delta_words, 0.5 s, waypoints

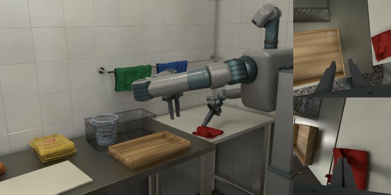R 380 659 1875, -58 71 -41, 52 71 48, 2. L 160 528 1671, 11 99 9, 80 -14 58, 37. Base. Camera 710, -1 24 97, 100 2 0

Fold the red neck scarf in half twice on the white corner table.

R left 10 up 29 near 5 tipaway 11 ccw 1 tipright 15 close 2 L right 0 B500500500
